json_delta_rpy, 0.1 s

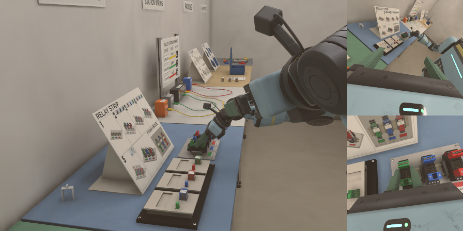R 453 -598 52, 68 -18 -71, -25 -97 1, 28. L 415 181 425, 9 -94 -34, -94 -19 29, 110. Base. Camera 565 683 542, -1 -96 -28, -100 2 -3

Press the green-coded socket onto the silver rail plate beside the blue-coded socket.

{"right": {"position": {"x": 0.0, "y": -0.7, "z": -3.2}, "grip": 0.00}}
